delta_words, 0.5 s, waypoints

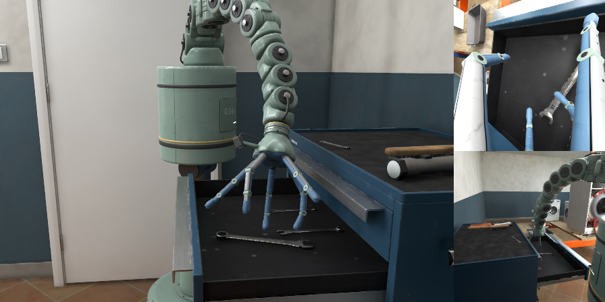R 88 316 794, -15 81 -56, 62 52 59, 128, tips 0 -75 192, 138 -45 166, 39 54 191, -40 55 192, -138 -45 166. Camera 400, 0 20 98, 100 0 0

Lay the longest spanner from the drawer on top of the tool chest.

R right 2 down 14 away 15 tipaway 2 cw 30 tipright 20 close 40t500518500i501499498m486481500r513481500l499499498
